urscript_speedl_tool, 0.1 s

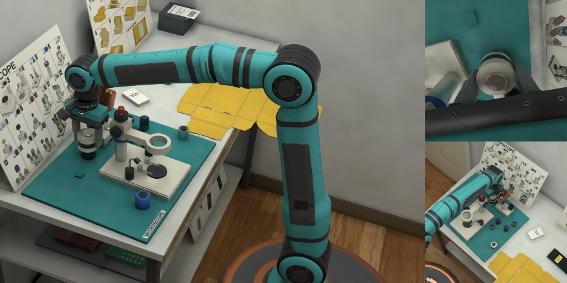R -251 1086 1332, 0 100 0, -92 0 39, 58. Camera 1158, 6 62 78, 100 -10 0

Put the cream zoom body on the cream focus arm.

speedl(in_tool([0.000, 0.000, -0.035, 0.00, 0.00, 0.00]), a=5)
rq_move(145)
